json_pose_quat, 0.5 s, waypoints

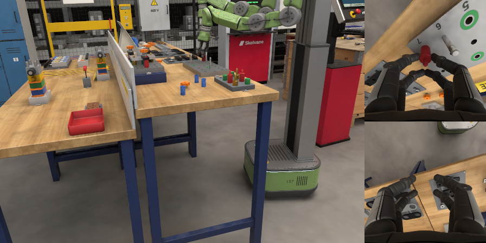R 511 -407 1070, 0 0 -100, 0 100 0, 36, tips 18 -26 146, 18 26 147, -18 26 147, -18 -26 147. L 549 -63 946, 20 -8 -98, 38 93 0, 18, tips 18 17 146, 18 -17 146, -18 -6 142, -18 5 142. Base. Camera 666 1796 1225, 1 -93 -37, -100 0 -4
{"right": {"position": [0.511, -0.407, 1.070], "rotation": [0.001, 0.000, -1.000, 0.000], "gripper": 0.036, "thumb": [0.018, -0.026, 0.146], "index": [0.018, 0.026, 0.147], "middle": [-0.018, 0.026, 0.147], "ring": [-0.018, -0.026, 0.147]}, "left": {"position": [0.549, -0.063, 0.946], "rotation": [0.105, 0.191, 0.976, -0.019], "gripper": 0.018, "thumb": [0.018, 0.017, 0.146], "index": [0.018, -0.017, 0.146], "middle": [-0.018, -0.006, 0.142], "ring": [-0.018, 0.005, 0.142]}, "base": [0.000, 0.000, 0.000]}

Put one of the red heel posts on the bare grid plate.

{"right": {"position": [0.510, -0.407, 1.070], "gripper": 0.035, "thumb": [0.018, -0.026, 0.147]}, "left": {"position": [0.548, -0.063, 0.943], "gripper": 0.032, "thumb": [0.018, 0.024, 0.147], "index": [0.018, -0.024, 0.147], "middle": [-0.018, -0.018, 0.144], "ring": [-0.018, 0.018, 0.145]}}
